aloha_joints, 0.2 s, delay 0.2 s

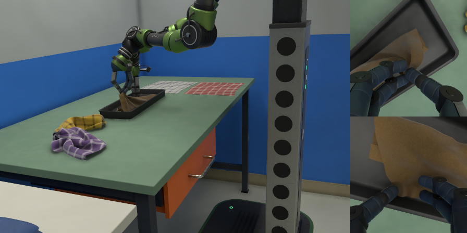R joints -21 32 41 -42 -72 -86, 627 -87 846, -1 0 -100, -50 86 1, 28, tips 0 -23 146, 12 22 147, -12 22 146. L joints -20 9 85 -41 -78 -103, 565 128 909, 10 0 -99, 60 79 7, 0, tips 0 4 145, 12 -10 145, -12 -6 148. Torso joints 762. Base. Camera -269 1350 1204, 41 -87 -28, -91 -42 -5
[-0.346, 0.164, 1.480, -0.717, -1.356, -1.796, 0.00, 0.000, 0.004, 0.145, 0.012, -0.010, 0.145, -0.012, -0.006, 0.148, -0.364, 0.560, 0.715, -0.729, -1.248, -1.507, 0.22, 0.000, -0.023, 0.146, 0.012, 0.022, 0.147, -0.012, 0.022, 0.146, 0.762, 0.000, 0.000, 0.000]

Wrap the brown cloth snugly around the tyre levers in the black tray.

[-0.346, 0.163, 1.482, -0.717, -1.357, -1.797, 0.00, 0.000, -0.010, 0.137, 0.012, -0.003, 0.143, -0.012, 0.009, 0.141, -0.369, 0.671, 0.438, -0.770, -1.163, -1.331, 0.22, 0.000, -0.023, 0.146, 0.012, 0.022, 0.147, -0.012, 0.022, 0.146, 0.762, 0.000, 0.000, 0.000]
